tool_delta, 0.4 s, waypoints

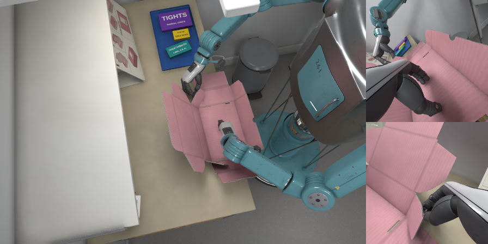R 21 1081 533, 14 88 -46, -92 -5 -39, 0, tips 14 41 123, 22 51 125, 4 50 124. L 147 1118 355, 0 100 0, 19 1 -98, 61, tips 15 -9 124, 21 -85 125, 4 -85 125. Base. Camera 1135, -2 94 35, 100 2 0

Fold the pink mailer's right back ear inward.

R545489502495487491500t502514496i498490496m501496499 L501501510501500500485t497494500i500501500m500499500 B500500500
